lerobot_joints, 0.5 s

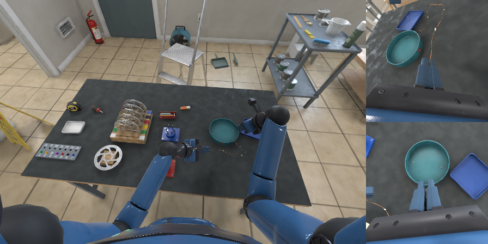R joints 14 13 111 20 -104 142, 556 -261 965, 39 25 -89, 53 -85 0, 8. L joints -25 -2 104 39 -60 95, 467 -98 899, 34 -76 -55, -86 -2 -50, 2. Torso joints 695. Base. Camera 105 2 1611, 59 2 -81, 4 -100 0
{"right_j1.pos": 14.4, "right_j2.pos": 13.3, "right_j3.pos": 111.4, "right_j4.pos": 20.2, "right_j5.pos": -104.4, "right_j6.pos": 141.9, "right_grip.pos": 8, "left_j1.pos": -24.9, "left_j2.pos": -2.2, "left_j3.pos": 103.9, "left_j4.pos": 39.4, "left_j5.pos": -59.7, "left_j6.pos": 94.6, "left_grip.pos": 2, "t1.pos": 694.6, "forward.pos": 0.0, "left.pos": 0.0, "turn_left.pos": 0.0}

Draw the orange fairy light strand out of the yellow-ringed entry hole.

{"right_j1.pos": 13.7, "right_j2.pos": 14.1, "right_j3.pos": 111.0, "right_j4.pos": 20.6, "right_j5.pos": -103.7, "right_j6.pos": 142.7, "right_grip.pos": 0, "left_j1.pos": -24.9, "left_j2.pos": -2.4, "left_j3.pos": 104.0, "left_j4.pos": 39.4, "left_j5.pos": -59.6, "left_j6.pos": 94.6, "left_grip.pos": 0, "t1.pos": 694.9, "forward.pos": -0.2, "left.pos": -0.1, "turn_left.pos": 0.0}
